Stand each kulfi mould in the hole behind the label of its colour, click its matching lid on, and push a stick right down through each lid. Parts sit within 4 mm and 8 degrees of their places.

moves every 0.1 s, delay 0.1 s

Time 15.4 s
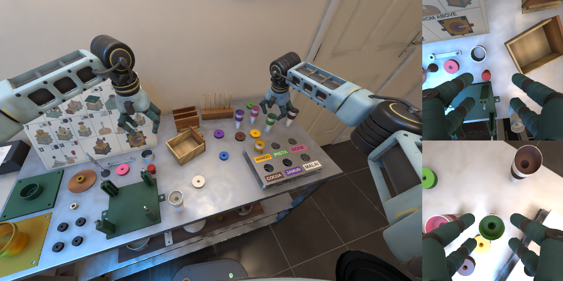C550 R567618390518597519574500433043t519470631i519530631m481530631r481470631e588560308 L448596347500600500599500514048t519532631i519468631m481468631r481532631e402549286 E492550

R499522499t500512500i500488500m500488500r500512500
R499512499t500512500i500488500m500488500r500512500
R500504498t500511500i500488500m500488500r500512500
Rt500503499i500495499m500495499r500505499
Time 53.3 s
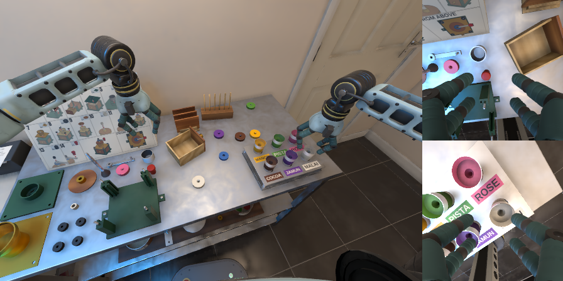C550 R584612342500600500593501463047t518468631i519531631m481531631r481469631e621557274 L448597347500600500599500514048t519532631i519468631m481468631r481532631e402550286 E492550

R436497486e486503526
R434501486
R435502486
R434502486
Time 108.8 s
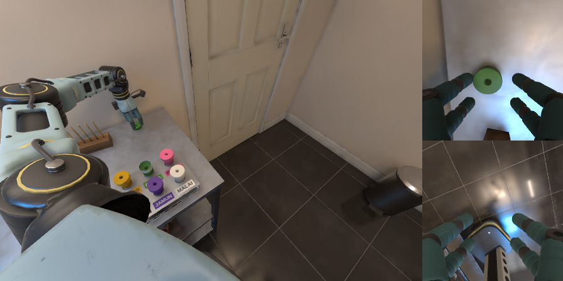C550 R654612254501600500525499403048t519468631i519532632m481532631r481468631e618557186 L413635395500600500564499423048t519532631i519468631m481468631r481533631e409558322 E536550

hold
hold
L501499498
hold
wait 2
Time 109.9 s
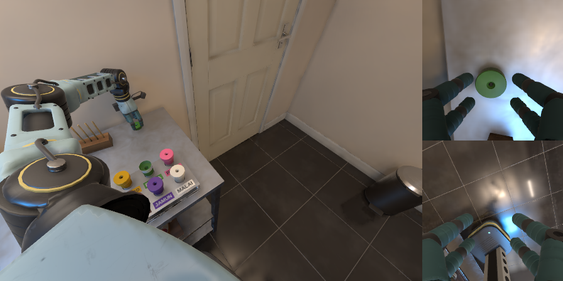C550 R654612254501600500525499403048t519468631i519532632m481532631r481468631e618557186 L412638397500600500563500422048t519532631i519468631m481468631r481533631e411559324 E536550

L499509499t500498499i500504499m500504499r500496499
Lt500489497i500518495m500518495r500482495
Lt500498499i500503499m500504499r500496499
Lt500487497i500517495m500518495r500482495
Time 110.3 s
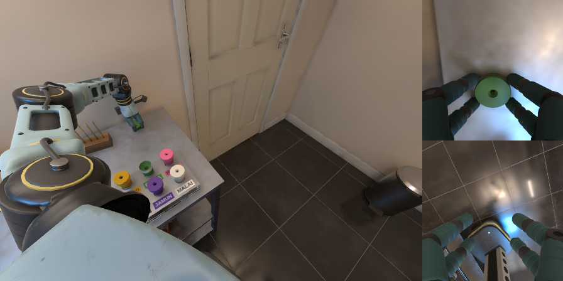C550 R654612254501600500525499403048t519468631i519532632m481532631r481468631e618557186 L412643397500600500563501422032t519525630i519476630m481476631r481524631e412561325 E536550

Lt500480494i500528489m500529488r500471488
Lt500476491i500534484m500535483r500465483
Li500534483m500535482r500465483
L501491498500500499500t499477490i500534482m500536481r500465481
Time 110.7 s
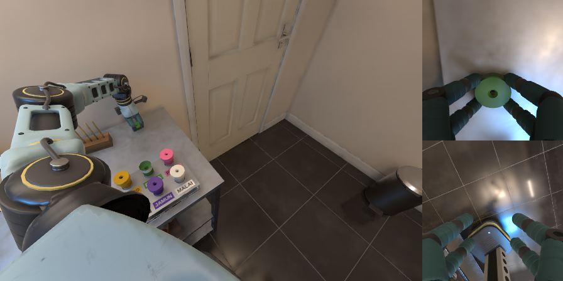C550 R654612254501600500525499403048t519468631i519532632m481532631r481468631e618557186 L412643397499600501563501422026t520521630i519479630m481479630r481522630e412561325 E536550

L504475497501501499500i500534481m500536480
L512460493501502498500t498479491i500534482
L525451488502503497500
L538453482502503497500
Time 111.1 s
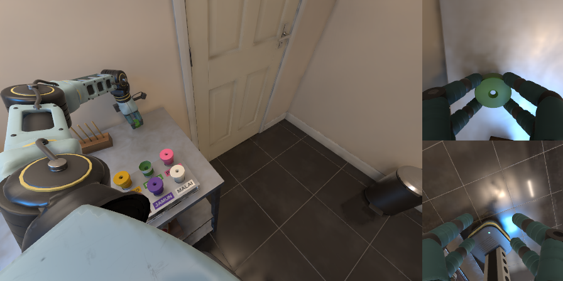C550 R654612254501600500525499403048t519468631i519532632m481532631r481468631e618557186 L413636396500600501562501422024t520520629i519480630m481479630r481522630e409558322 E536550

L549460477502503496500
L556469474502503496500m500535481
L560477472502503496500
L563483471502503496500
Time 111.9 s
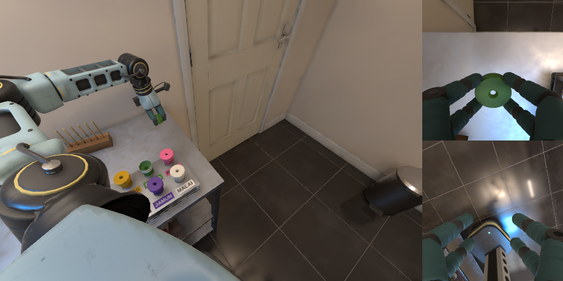C550 R654612254501600500525499403048t519468631i519532632m481532631r481468631e618557187 L449617380508599507557501418024t520520629i519480630m481479630r481522630e401552314 E536550

L565491471502504495500
L565491470502504496500
L564491471502503496500i501534482m501536480r501465481
Re501500501 L564491471502503495500e522505522
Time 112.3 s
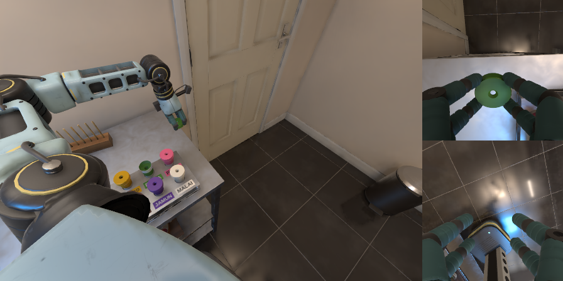C550 R654612254501600500525499403048t519468631i519532632m481532631r481468631e618557186 L471614371512599509553501415024t520520629i519480630m481479630r481522630e405553318 E536550

L563491471501503495500e526504525
L559491473501503496500t498479491i501534482m501536480r501464481
L551492475501503497500i501534482m501536480r501464481
L538494482501502497500i501534482m501536480r501464481
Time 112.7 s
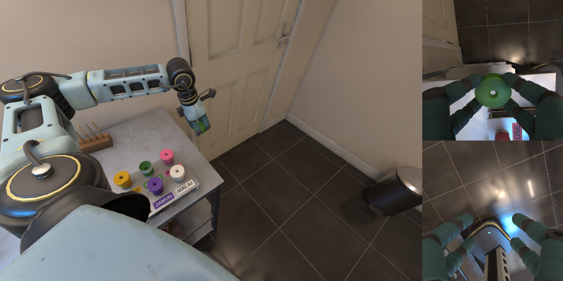C550 R654612254501600500525499403048t519468631i519532632m481532631r481468631e618557186 L493611361517598510550500414024t520520629i519480630m481479630r481522630e413555326 E536550

L521496489i501534482m501535481r501465481
Li502534482m502535481r502465481
Lt498480491i502534482m502535481r502465481
Li502534482m502536480r502465481
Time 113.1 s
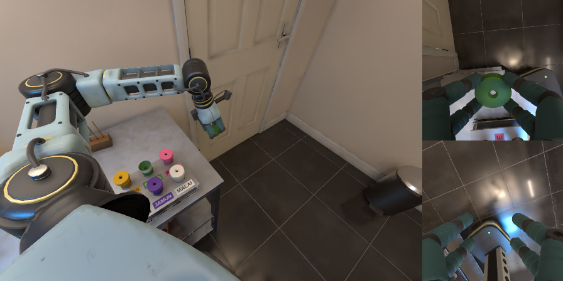C550 R654612254501600500525500403048t519468631i519532632m481532631r481468631e617557186 L503609357519597511549500413024t520520629i519480630m481479630r481522630e418556330 E536550

Li502534482m502536480r502465481
Li502534482m502536480r502465481
Li502534482m502536480r502464481
L499500500i502534482m502536480r502464481
L498500500i502534482m502536480r502464481
Li502534482m502536480r502464481
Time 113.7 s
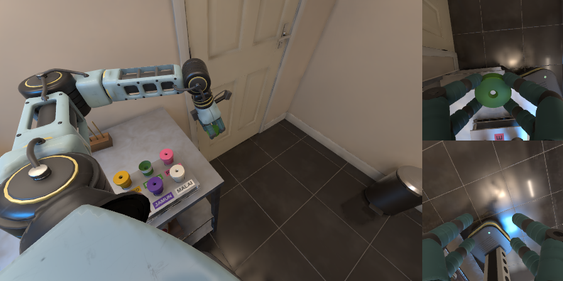C550 R654612254501600500525499403048t519468631i519532632m481532631r481468631e618557186 L503609357520597511549500413024t520520629i519480630m481479630r481522630e418556330 E536550

Li502534482m502536480r502464481
Li502534482m502536480r502464481
Li502534482m502536480r502464481
Li502534482m502536480r502464481
Li502534482m502536480r502464481 B499500500
Lt497480491i502534482m502536480r502464481 B493503502
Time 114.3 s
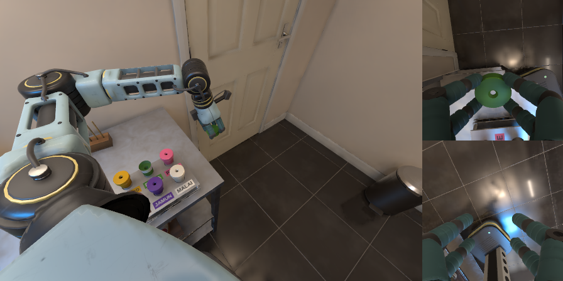C550 R654612254501600500525499403048t519468631i519532632m481532631r481468631e618557186 L502610357520597511549500413024t520520629i519480630m481479630r481522630e418556330 E536550

Li503534482m502536480r503464481 B483508505
Li503534482m503536480r503464481 B470513509
Lt498479491i503534482m503536480r503464481 B458518512
Li503534482m503536480r503464480 B448521515
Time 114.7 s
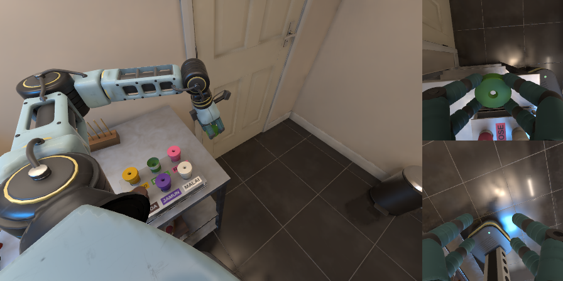C550 R653613253500600499525499403048t519468631i519532632m481532631r481468631e618557185 L501610356519598511549500413024t520520629i519480630m481479630r481522630e418556330 E536550

Li503534481m503537479r503463480 B443524517
Li503534481m503536480r503464480 B441525517
Li503534482m503536480r503464480 B441525517
Li503534482m503536480r503464480 B445523516
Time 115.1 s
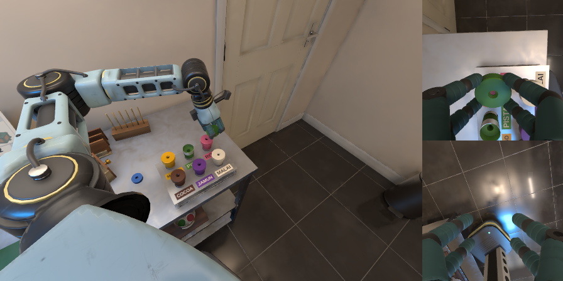C550 R654612254501600500525500403048t519468631i519532632m481532631r481468631e621557187 L503609357520597511549500413024t520520629i519480630m481479630r481522630e422556332 E536550

Li503534482m503536480r503463480 B452520514
Li503534482m503536480r503463480 B462516511
Li503534482m503536480r503464480 B473511508
Li503534482m503536480r503464480 B486506505
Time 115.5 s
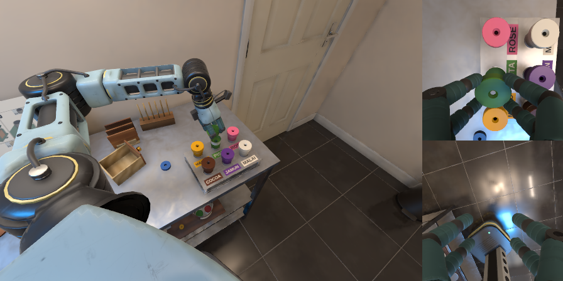C550 R655612255501600500525500403048t519468631i519532632m481532631r481468631e621557188 L503609358520597511549499413024t520520629i519480630m481479630r481522630e421556332 E536550

Li503534482m503536480r503464480
Li503534482m503536480r503464480
Li503534482m503536480r503464480
Li503534482m503536480r503464480
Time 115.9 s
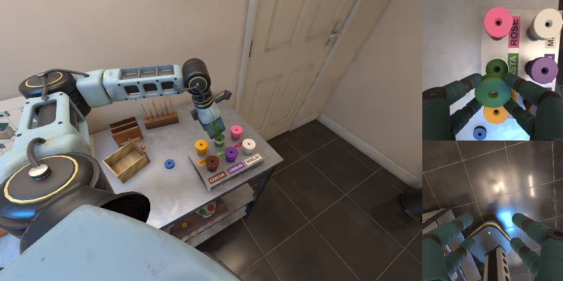C550 R654613254501600500525499403048t519468631i519532632m481532631r481468631e617557186 L503610357520597511549500413024t520520629i519480630m481479630r481522630e418556329 E536550

Li503534482m503537480r503464480
Li503534482m503537480r503463480
Li503534481m503537479r503463480
Li503534481m503536479r503464480
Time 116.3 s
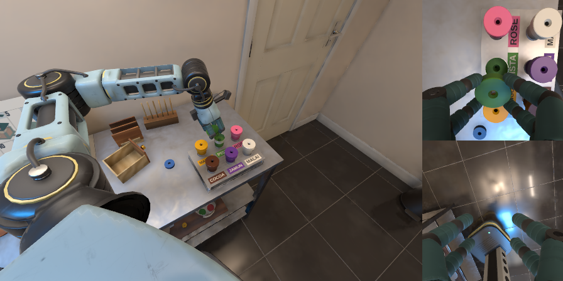C550 R654612254501600500525500403048t519468631i519532632m481532631r481468631e618557186 L503609357520597511549500413024t520520629i519480630m481479630r481522630e418556330 E536550

Li503534482m503536480r503464480
Li503534482m503536480r503464480
Li503534482m503537479r503463480
Li503534482m503537479r503463480
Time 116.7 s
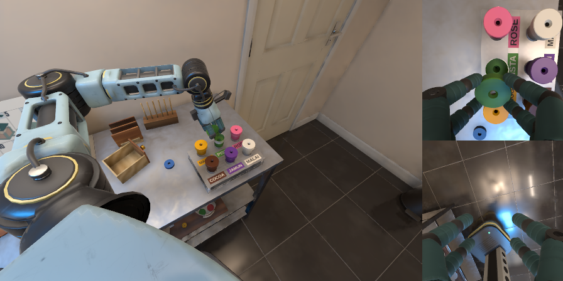C550 R654612254501600500525499403048t519468631i519532632m481532631r481468631e618557186 L502610357520597511549500413024t520520629i519480630m481479630r481522630e418556329 E536550

L500502499i503534482m503537479r503463480
L506513499500500501500i504534482m503537479r503463480
L511523499499500502500i504534482m503537479r504463480
L512524500i504534482m504537479r504463480
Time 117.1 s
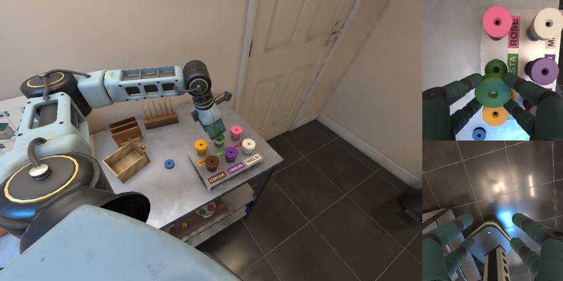C550 R654612254501600500525499403048t519468631i519532632m481532631r481468631e618557186 L504612357519598511549500413024t520520629i519480630m481479630r481522630e418556330 E536550

L511517502i504534482m504536479r504464480
L510509504i504534482m504536479r504464480
L510504505i504534482m504536479r504464480
L507502504i504534482m504537479r504463480
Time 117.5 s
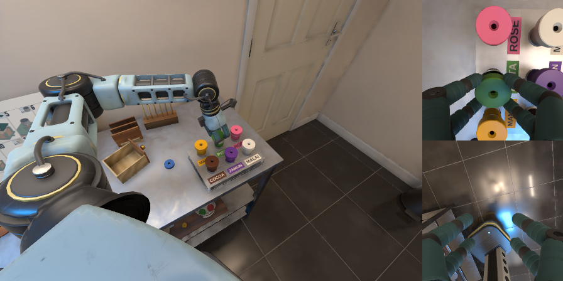C550 R654612254501600500525499403048t519468631i519532632m481532631r481468631e618557186 L508618358518598510549500413024t520520629i519480630m481479630r481522630e423559332 E536550

L503502502500500502500i504534481m504537479r504463479
L501502501497500507500i504534481m504537479r504463479
L501502501493500513500i504534482m504537479r504463480
L502502500490500517500i504534482m504537479r504463480
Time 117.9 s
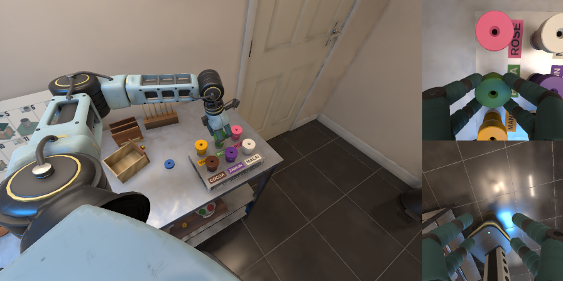C550 R654612254501600500525499403048t519468631i519532632m481532631r481468631e618557186 L509619359514599508549500413024t520520629i519480630m481479630r481522630e427560334 E536550

L502503500490500517500i504534482m504537479r504463480
L500506499493500512500i504534481m504537479r504463479
L498509498i504534482m504537479r504463480
L497512498i504534482m504537479r504463480
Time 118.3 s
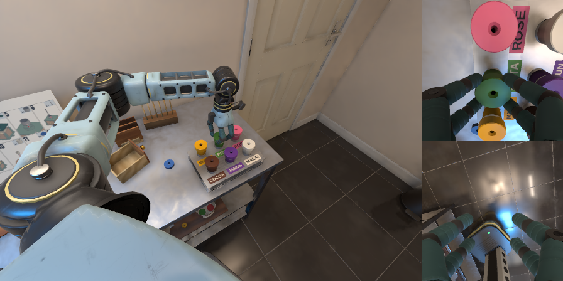C550 R654612254501600500525499403048t519468631i519532632m481532631r481468631e617557186 L509620359496600497549499413024t520520629i519480630m481479630r481522630e437560338 E536550

L498514498i504534482m504537480r504463480
Li504534482m504536479r504464480
L498512500500500501500t499478491m500536481r500464481
L498512500
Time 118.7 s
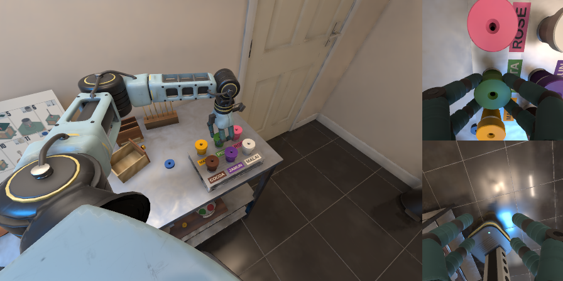C550 R654612254501600500525500403048t519468631i519532632m481532631r481468631e618557187 L509622359496600497549500413023t520519629i519480630m481479630r481521630e439561339 E536550

Lt499478490i500535481m500537479r500464480
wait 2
L498508500
L498504500t499480491i500534482m500536481r500465482
L498502500t499490496i500518493m500519493r500482493
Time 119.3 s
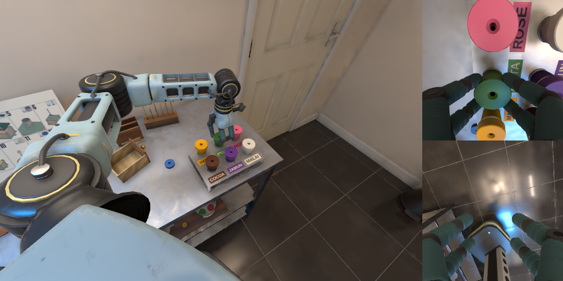C550 R655612255501600500525500403048t519468631i519532632m481532631r481468631e618557188 L509622359495600498549500413023t520518629i519480630m481479630r481521630e439561339 E536550

L498501500t500501500i500499500m500499500r500501500
L498500499t500502500i500498500m500498500r500502500
L498500499t500504500i500496500m500496500r500503500
L498493499t499509501i500492500m500491500r500508500
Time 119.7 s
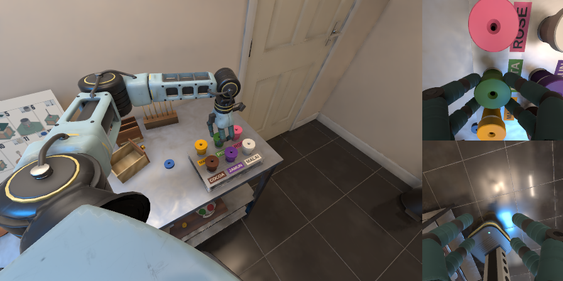C550 R654612254501600500525500403048t519468631i519532632m481532631r481468631e618557187 L509621359495600497549500413028t521521629i519477630m481476631r481524630e439561338 E536550

L498481500t499511502i500490501m500490500r500509501
L490473503500499499500t498510502r500508501
L476473508500497499500t498502501i500499501m500500501r500501501
L459479515501495499500t499489500i500511500m500512500r500489500
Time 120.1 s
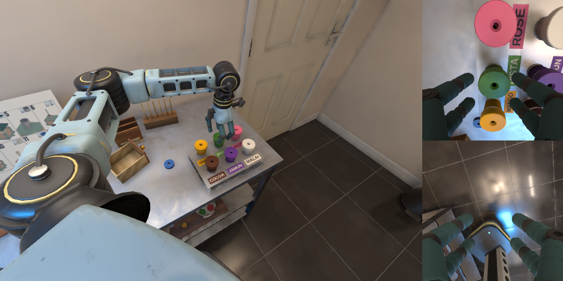C550 R654612254501600500525500403048t519468631i519532632m481532631r481468631e617557186 L507615359495600497549500413048t519532631i519468631m481467631r481532631e437559338 E536550

L446485520501493499500i500512500m500512500r500488500
L439489524500493499500t500488500i500512500m500512500r500488500
L436490525500493500500t500499500i500502500m500503500r500498500
L435490525501493500500t500492498i500512496m500513496r500487496
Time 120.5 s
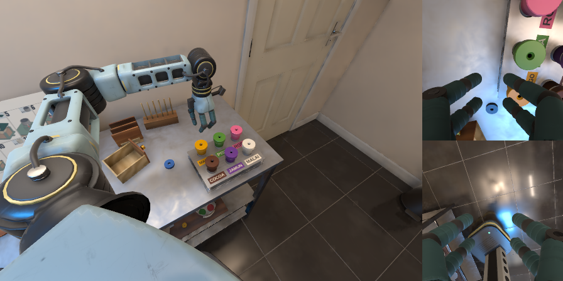C550 R654612254501600500525500403048t519468631i519532632m481532631r481468631e618557186 L490610366497600497556500417024t519520631i519480631m481479631r481521631e425557334 E536550

L435490525501492500500t500496500i500505500m500505500r500495500
L435490525501492499500t500491498i500513496m500513496r500487496
L435491525501493499500t500484493i500524489m500524488r500476488
L436490525501493500500t500496499i500506498m500506498r500494498
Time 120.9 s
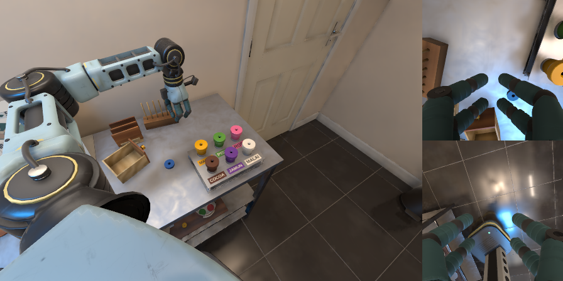C550 R654612254501600500525500403048t519468631i519532632m481532631r481468631e618557186 L468607375499600498563499422008t519513630i519489629m481489629r481511629e413555326 E536550

L436490525501493500500t500492497i500512495m500513495r500487495
L436490524501492500500t500507503i500489505m500491504r500509504
L436491524501492500500t500506503m500491504r500509504
L437492524501493500500
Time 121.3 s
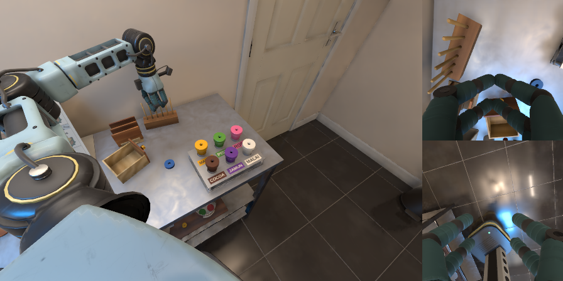C550 R654612254501600500525500403048t519468631i519532632m481532631r481468631e618557186 L447603384500600499570499428001t519510629i519493628m481492629r481508628e407553320 E536550

L439494523501493500500
L450500519502494500500
L465509513t500501500
L481512507501498501500
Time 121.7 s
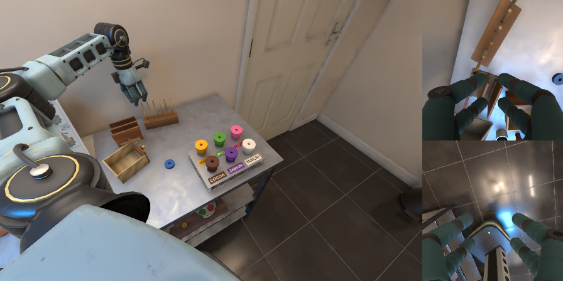C550 R654612254501600500525499403048t519468631i519532632m481532631r481468631e618557186 L427602392501600499575499434013t519514631i519486631m481485631r481515631e405552319 E536550

L492509503
hold
hold
hold
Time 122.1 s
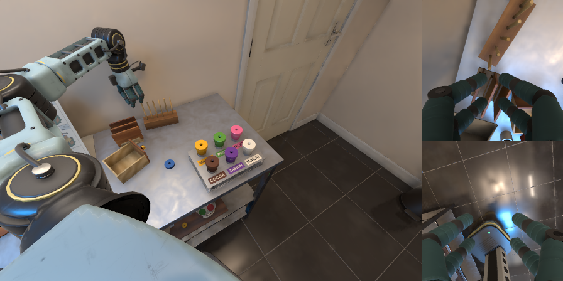C550 R654612254501600500525499403048t519468631i519532632m481532631r481468631e618557186 L424605393500600500576500435014t519515631i519485631m481485631r481515631e405553319 E536550

hold
hold
hold
L501499498
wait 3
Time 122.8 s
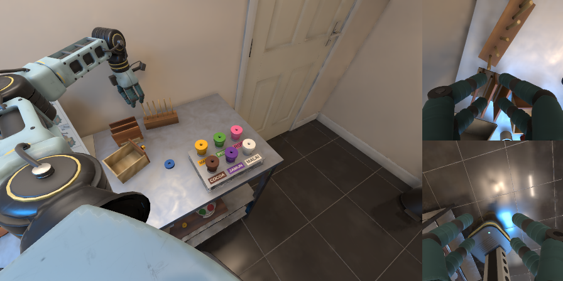C550 R654612254501600500525499403048t519468631i519532632m481532631r481468631e618557186 L424605393500600500576500435014t519515631i519485631m481485631r481515631e405553319 E536550

L499501500
L499509503
L498518506
L499528505
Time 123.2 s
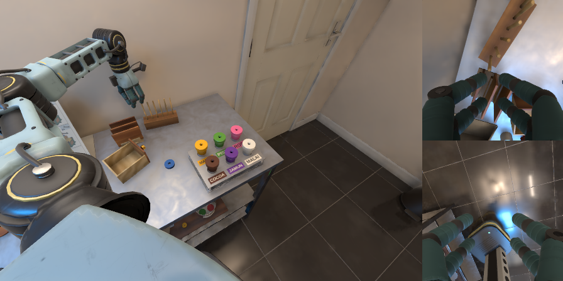C550 R654612254501600500525499403048t519468631i519532632m481532631r481468631e618557186 L424607394500600500576500435014t519515631i519485631m481485631r481515631e406553319 E536550

L499531503501499500500
L499525500
L499514499t500496500i500504500m500505500r500495500
L500506498
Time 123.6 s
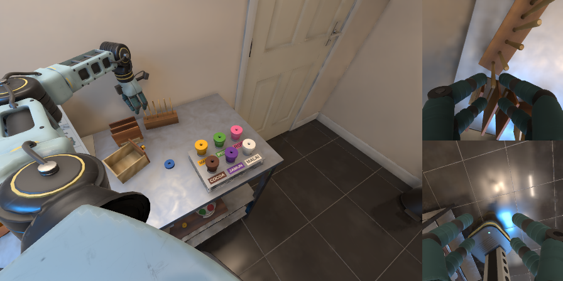C550 R654612254501600500525499403048t519468631i519532632m481532631r481468631e618557186 L424616395500600500576500435014t519515631i519485631m481485631r481515631e407554320 E536550

Lt500496500i500504500m500505500r500495500
L500501499t500495500i500504500m500505500r500495500
Li500504500m500505500r500495500
Lt500495500i500504500m500505500r500495500
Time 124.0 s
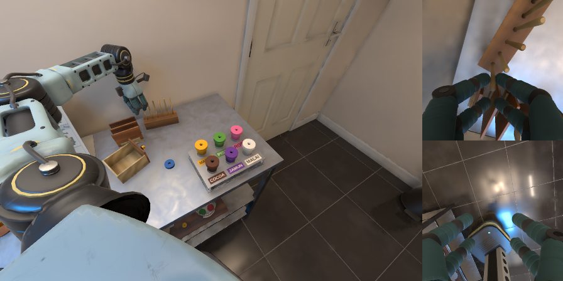C550 R654612254501600500525499403048t519468631i519532632m481532631r481468631e618557186 L424617395500600500576500435004t519510631i519490631m481491631r481509631e407555320 E536550

Lt500499499i500502499m500502499r500498499
Lt500499499i500503498m500502498r500498498
hold
L500490499t500497499i500506498m500505498r500496498
L500474499t500496498i500506498m500505498r500495498
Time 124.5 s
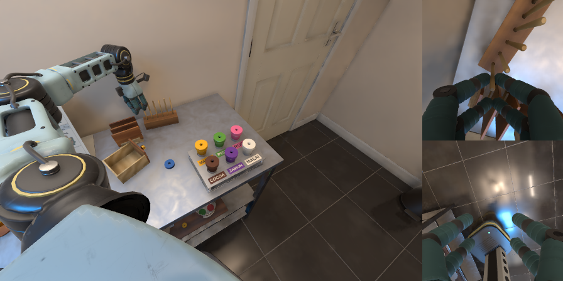C550 R654612254501600500525499403048t519468631i519532632m481532631r481468631e618557186 L424617395500600501576500435003t519509631i519490631m481493630r481507630e407555320 E536550

L502460495
L507454489m500505498
L517460478
L530470467
